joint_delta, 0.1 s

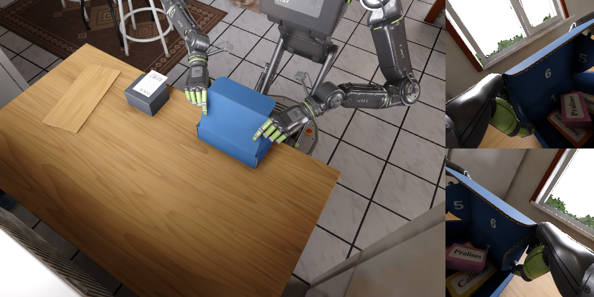R joints 40 51 -56 116 24 -34 50, 518 -102 132, 37 38 -85, 79 35 50, 18, tips 15 25 123, 15 73 125, 6 43 72, -10 40 63, -21 39 57. L joints 24 41 -35 117 32 -41 30, 517 108 132, 38 -38 -84, -80 33 -51, 50, tips 16 -2 124, 15 -91 125, 7 -43 74, -10 -40 66, -21 -39 60. Torso joints 404. Base. Camera 1035 262 918, -45 -26 -85, -51 86 0

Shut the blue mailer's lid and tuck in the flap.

R460493511505414514526493t501505500i501494499m500500497r500500497l501500497 L465489506506440524498499t498499500i500501500m500500500r500500500l500500500 B500500500
